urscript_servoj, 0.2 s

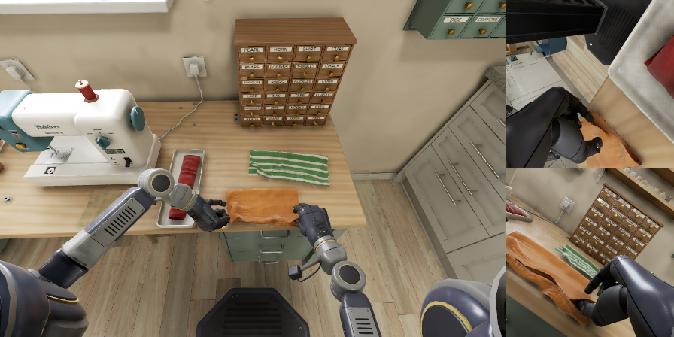R joints 8 -37 -5 108 80 -17 -84, 376 -134 260, 52 18 -83, 82 15 55, 4, tips 15 33 124, 16 61 125, 7 43 74, -10 41 62, -22 40 56. L joints 70 40 -100 96 77 -74 -163, 388 87 263, 51 -60 -62, 85 26 46, 16, tips 15 -25 124, 15 -68 125, 7 -43 74, -10 -40 66, -21 -39 60. Torso joints 586. Base. Head 0 55. Camera 104 1 903, 57 0 -82, 0 -100 0
servoj([0.1370, -0.6414, -0.0787, 1.8920, 1.3929, -0.2909, -1.4656]) # right
rq_move(244) # right
set_thumb([0.015, 0.033, 0.124]) # right
set_index([0.016, 0.061, 0.125]) # right
set_middle([0.007, 0.043, 0.074]) # right
set_ring([-0.010, 0.041, 0.062]) # right
set_little([-0.022, 0.040, 0.056]) # right
servoj([1.2162, 0.6944, -1.7481, 1.6812, 1.3445, -1.2980, -2.8386]) # left
rq_move(213) # left
set_thumb([0.015, -0.025, 0.124]) # left
set_index([0.015, -0.068, 0.125]) # left
set_middle([0.007, -0.043, 0.074]) # left
set_ring([-0.010, -0.040, 0.066]) # left
set_little([-0.021, -0.039, 0.060]) # left
set_torso([0.586])
set_base([0.000, 0.000, 0.0000])
set_head([0.0007, 0.9609])

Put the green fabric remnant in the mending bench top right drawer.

rq_move(225) # right
set_thumb([0.015, 0.028, 0.124]) # right
set_index([0.015, 0.066, 0.125]) # right
set_ring([-0.010, 0.041, 0.064]) # right
set_little([-0.022, 0.040, 0.058]) # right
servoj([1.2433, 0.7035, -1.7537, 1.6971, 1.3539, -1.3119, -2.8442]) # left
rq_move(214) # left
set_middle([0.007, -0.043, 0.073]) # left
set_base([0.000, 0.000, -0.0001])
